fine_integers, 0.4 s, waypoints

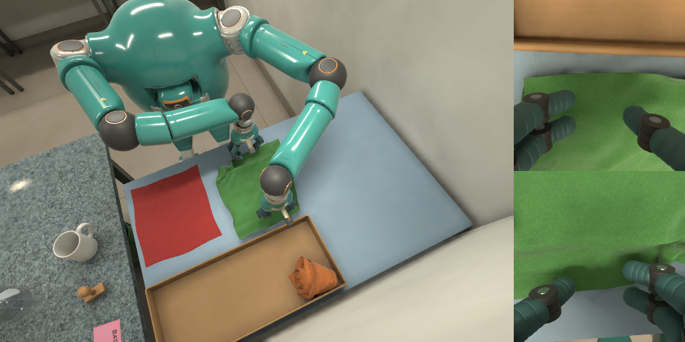R 334 179 52, 1 -3 -100, 15 -99 3, 37, tips 0 -28 146, 12 26 147, -12 26 146. L 567 220 54, -1 3 -100, 15 -99 -4, 36, tips 0 27 145, 12 -26 146, -12 -26 147. Base. Camera 804 137 833, -44 7 -89, 25 97 -5
33358,17853,5182,31039,2339,73,3660,0,-2753,14554,1151,2614,14669,-1152,2620,14642,56696,22018,5401,-30976,-2345,70,3624,0,2718,14522,1151,-2630,14623,-1152,-2600,14685,0,0,0

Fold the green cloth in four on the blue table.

33278,17576,1639,31076,2926,103,3716,0,-2763,14551,1151,2685,14661,-1152,2709,14672,56796,21717,1839,-30970,-3074,30,3625,0,2780,14530,1152,-2640,14616,-1151,-2634,14693,-11,8,2
